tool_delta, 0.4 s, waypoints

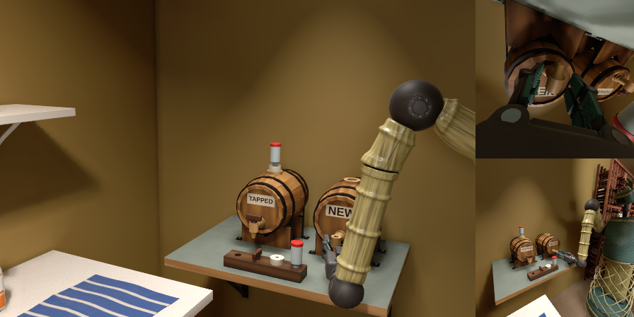R 300 519 1304, 10 -13 99, -99 0 10, 50. Camera 613, 0 20 98, 100 -1 0

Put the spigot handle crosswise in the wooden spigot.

R487512440500527507483
